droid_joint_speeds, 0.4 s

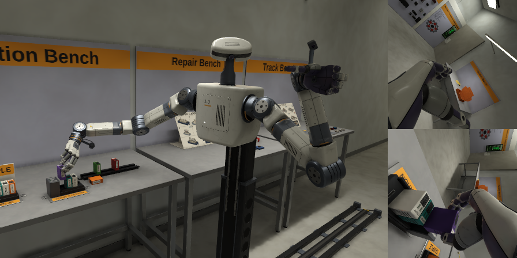R joints 27 53 -6 54 -79 69 47, 600 -554 135, 68 -9 -73, 13 99 0, 46, tips 15 17 124, 24 78 125, 6 78 125, -10 42 56, -22 42 51. L joints 26 56 38 133 25 -88 114, 431 527 655, 100 -5 7, -5 -100 1, 96, tips 15 12 123, 21 -106 124, 4 -106 125, -13 -107 122, -28 -104 102. Torso joints 830. Camera 1144 797 654, -72 -66 -22, -68 73 4

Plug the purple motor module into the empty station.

[0.02, -0.09, -0.03, -0.18, 0.01, -0.03, -0.18, 0.67, 0.000, 0.000, 0.000, 0.000, 0.000, 0.000, 0.000, 0.000, 0.000, 0.000, 0.000, 0.000, 0.000, 0.000, 0.000, 0.00, 0.00, 0.00, 0.00, 0.00, 0.00, 0.00, 0.00, 0.000, 0.000, 0.000, 0.000, 0.000, 0.000, 0.000, 0.000, 0.000, 0.000, 0.000, 0.000, 0.000, 0.000, 0.000, 0.000]
